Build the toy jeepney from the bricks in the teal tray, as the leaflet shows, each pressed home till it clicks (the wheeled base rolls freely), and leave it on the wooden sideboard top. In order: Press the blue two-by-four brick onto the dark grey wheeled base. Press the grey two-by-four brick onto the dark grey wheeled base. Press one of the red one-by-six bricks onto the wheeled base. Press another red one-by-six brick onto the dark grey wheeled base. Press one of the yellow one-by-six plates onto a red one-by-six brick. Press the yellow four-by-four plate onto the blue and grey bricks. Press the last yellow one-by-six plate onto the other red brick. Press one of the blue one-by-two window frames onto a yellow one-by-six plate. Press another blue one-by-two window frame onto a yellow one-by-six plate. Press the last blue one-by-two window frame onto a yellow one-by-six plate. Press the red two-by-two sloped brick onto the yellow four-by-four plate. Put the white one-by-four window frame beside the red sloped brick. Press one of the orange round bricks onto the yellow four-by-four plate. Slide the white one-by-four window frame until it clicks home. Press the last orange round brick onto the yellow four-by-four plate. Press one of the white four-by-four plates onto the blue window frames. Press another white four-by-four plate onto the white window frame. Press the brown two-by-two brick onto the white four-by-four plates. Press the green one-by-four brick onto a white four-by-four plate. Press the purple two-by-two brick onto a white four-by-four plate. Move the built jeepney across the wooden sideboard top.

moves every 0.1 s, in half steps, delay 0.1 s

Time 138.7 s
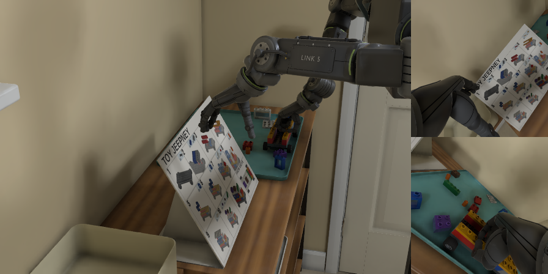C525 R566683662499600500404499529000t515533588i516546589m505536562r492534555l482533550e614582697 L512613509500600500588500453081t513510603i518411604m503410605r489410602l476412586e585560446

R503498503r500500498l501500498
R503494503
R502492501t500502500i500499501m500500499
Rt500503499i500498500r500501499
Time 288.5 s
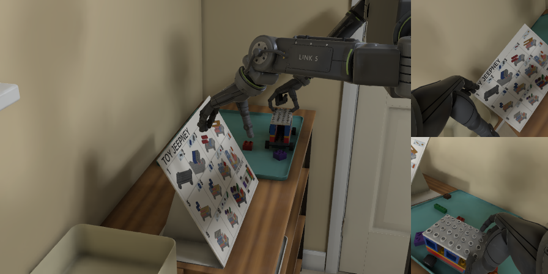C525 R564670679492592461402500520037t515506596i514573597m505538553r492536547l482535543e640575696 L512613510500600500588500453081t513510603i518411604m503410605r489410602l476412586e585560446

R502458496t499498501i499502501m500499504r500499503l500500502
R493434490503500499500m500498506l500498504
R483416483505500498500m500499506r500498504l500499503
R466416464512500497500t499500500i499501500m500500505r500499504l501499504
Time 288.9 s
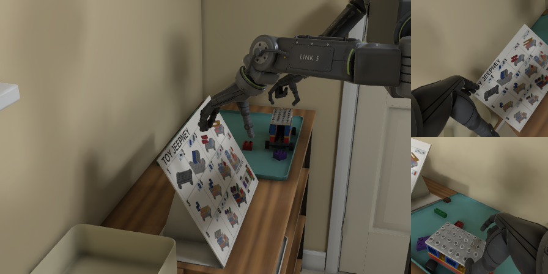C525 R563661678492592462402500521039t514503597i513575598m505536557r492535550l482534546e640569696 L512612510500600500588500453081t513510603i518411604m503410605r489410602l476412586e585560446

R446426444517500497500m500501504r500499504l501499503
R428448423521500497500r500500504e414460504
R416468410524500496500r500500502l500500501e419514509
R411484406527500495500l500500501
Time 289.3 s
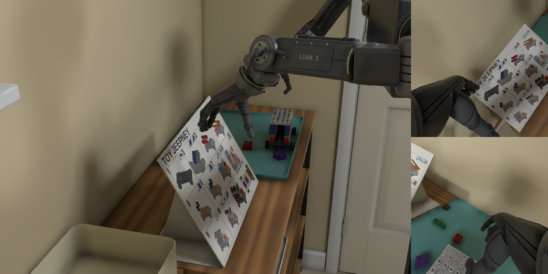C525 R553649669494596473402500521040t513503597i513575598m505537562r492534555l482533549e629555696 L512613510500600500588500453081t513510603i518411604m503410605r489410602l476412586e585560446

R413492407529502496500
R416494410527502495500
R421496415527502495500
R429496425524500496500
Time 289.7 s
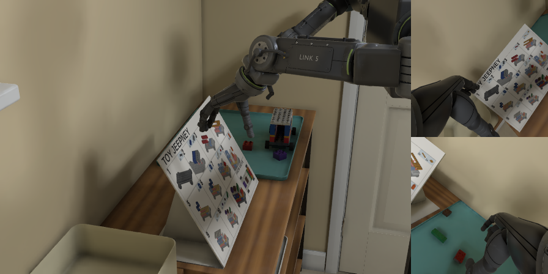C525 R537648653498599489402500522040t513503597i513575598m505537562r492534555l482533550e619575698 L512612510500600500588500453081t513510603i518411604m503410605r489410602l476412586e586560446

R441496437519500498500
R458496456513500500500
hold
hold
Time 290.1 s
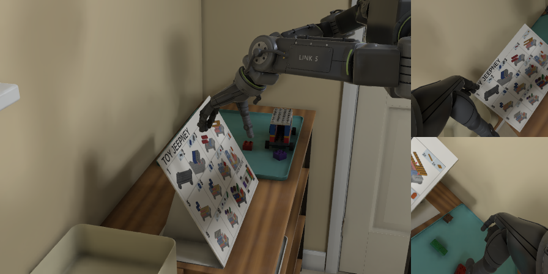C525 R527648643501600500402501522040t513503597i513575598m505537562r492534555l482533550e608601690 L512613509500600500588500453081t513510603i518411604m503410605r489410602l476412586e585560446

R500498500
hold
hold
B499499497
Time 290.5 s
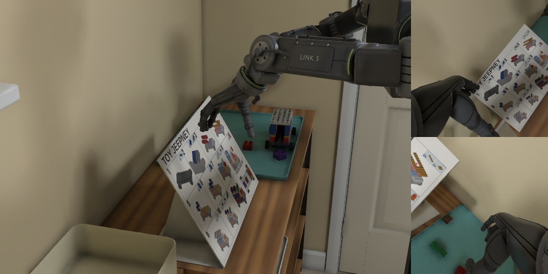C525 R527648643500600500402500522040t513503597i513575598m505537562r492534555l482533550e606602689 L512612510500600500588500453081t513510603i518411604m503410605r489410602l476412586e586560446

B498498488
B495496476
B493493464
B490490453
